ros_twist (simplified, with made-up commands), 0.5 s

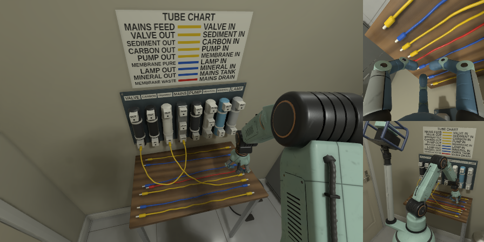R 471 -169 900, 12 -13 -98, 87 49 4, 26, tips 0 -21 133, 18 11 132, -18 10 132. Base. Head -8 36. Camera 59 198 1547, 80 -11 -59, -14 -99 0

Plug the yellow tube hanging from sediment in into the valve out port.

twist: {linear: {x: -0.025, y: -0.089, z: -0.051}, angular: {x: -0.01, y: -0.01, z: -0.24}}
gripper: {position: 0.026}
thumb: {thumb_x: 0.000, thumb_y: 0.000, thumb_z: 0.000}
index: {index_x: 0.000, index_y: 0.000, index_z: 0.000}
middle: {middle_x: 0.000, middle_y: 0.000, middle_z: 0.000}
cmd_vel: {linear: {x: 0.000, y: 0.000}, angular: {z: 0.000}}
head: {pan: 0.00, tilt: 0.00}
